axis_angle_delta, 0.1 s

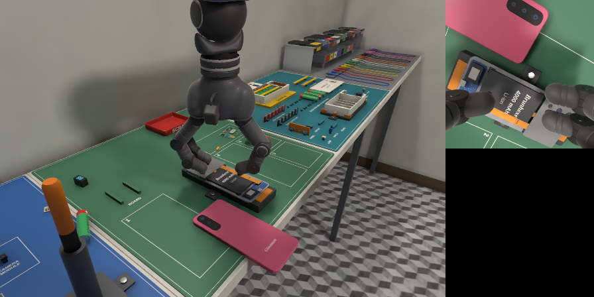R 651 38 55, 1 -3 -100, 62 78 -1, 48, tips 0 -37 161, 15 34 160, -15 34 160. Base. Camera 246 230 349, 79 -38 -49, -43 -90 1

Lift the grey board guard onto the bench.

position: 4.4 0.4 -0.7; rotation: 0.05 0.02 -1.00 16.5; gripper: 4.8; thumb: 0.0 0.1 -0.3; index: 0.0 0.1 0.0; middle: 0.0 0.1 0.0
base: 0.0 0.0 0.0
